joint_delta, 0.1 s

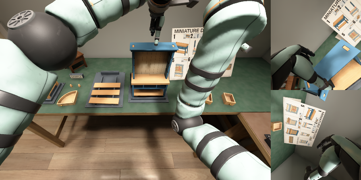R joints 69 -2 8 122 66 144 50, 503 -300 357, 8 -89 -45, 99 12 -7, 37, tips 13 5 94, 13 73 96, 5 36 62. L joints 120 15 -65 46 105 -111 91, 618 -77 325, -9 5 -99, -100 -2 9, 60, tips 13 10 103, 13 -88 104, 5 -38 67. Torso joints 187. Base. Camera 183 -1 522, 66 -1 -75, -1 -100 0

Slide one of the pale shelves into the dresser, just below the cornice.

R500500500500500500500501t500499500i500500501m500500500 L500500500500500500500501t500500500i500500501m500500495 B500500500
